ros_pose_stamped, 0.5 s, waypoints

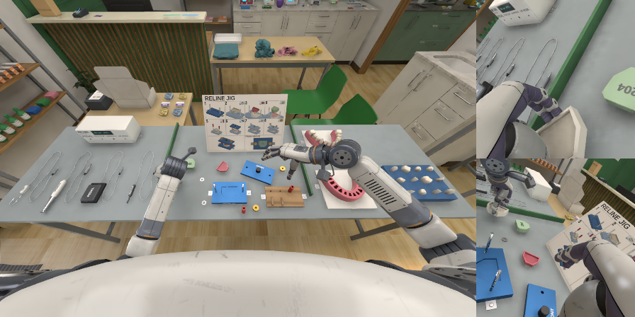R 446 -145 208, 2 32 -95, 59 76 27, 96, tips 15 -12 123, 23 106 124, 6 106 125, -10 40 66, -21 39 60. L 481 297 61, 0 0 -100, -55 -84 0, 54, tips 15 -12 124, 24 -80 126, 7 -80 125, -10 -41 57, -21 -41 52. Base. Head 0 54. Camera 123 1 712, 58 0 -81, 0 -100 0
right_pose: {position: {x: 0.4456, y: -0.1449, z: 0.2080}, orientation: {x: -0.309, y: -0.937, z: -0.158, w: 0.041}}
right_gripper: {position: 0.0960}
right_thumb: {thumb_x: 0.0151, thumb_y: -0.0123, thumb_z: 0.1230}
right_index: {index_x: 0.0233, index_y: 0.1055, index_z: 0.1243}
right_middle: {middle_x: 0.0059, middle_y: 0.1063, middle_z: 0.1253}
right_ring: {ring_x: -0.0098, ring_y: 0.0400, ring_z: 0.0660}
right_little: {little_x: -0.0212, little_y: 0.0385, little_z: 0.0602}
left_pose: {position: {x: 0.4812, y: 0.2971, z: 0.0608}, orientation: {x: -0.959, y: 0.285, z: 0.001, w: 0.001}}
left_gripper: {position: 0.0536}
left_thumb: {thumb_x: 0.0151, thumb_y: -0.0116, thumb_z: 0.1244}
left_index: {index_x: 0.0235, index_y: -0.0802, index_z: 0.1255}
left_middle: {middle_x: 0.0068, middle_y: -0.0801, middle_z: 0.1252}
left_ring: {ring_x: -0.0095, ring_y: -0.0409, ring_z: 0.0573}
left_little: {little_x: -0.0214, little_y: -0.0408, little_z: 0.0520}
base: {forward: 0.0000, left: 0.0000, turn_left: 0.000}
head: {pan: 0.002, tilt: 0.949}

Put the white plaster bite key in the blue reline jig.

right_pose: {position: {x: 0.4456, y: -0.1454, z: 0.2078}, orientation: {x: -0.309, y: -0.937, z: -0.158, w: 0.040}}
right_thumb: {thumb_x: 0.0149, thumb_y: -0.0120, thumb_z: 0.1231}
right_index: {index_x: 0.0231, index_y: 0.1056, index_z: 0.1242}
right_middle: {middle_x: 0.0060, middle_y: 0.1063, middle_z: 0.1253}
right_ring: {ring_x: -0.0097, ring_y: 0.0400, ring_z: 0.0666}
right_little: {little_x: -0.0209, little_y: 0.0384, little_z: 0.0600}
left_pose: {position: {x: 0.4585, y: 0.1862, z: 0.1083}, orientation: {x: -0.879, y: 0.476, z: -0.001, w: -0.001}}
left_gripper: {position: 0.0389}
left_thumb: {thumb_x: 0.0166, thumb_y: -0.0345, thumb_z: 0.1208}
left_index: {index_x: 0.0227, index_y: -0.0705, index_z: 0.1244}
left_middle: {middle_x: 0.0061, middle_y: -0.0690, middle_z: 0.1228}
left_ring: {ring_x: -0.0102, ring_y: -0.0435, ring_z: 0.0556}
left_little: {little_x: -0.0212, little_y: -0.0413, little_z: 0.0514}
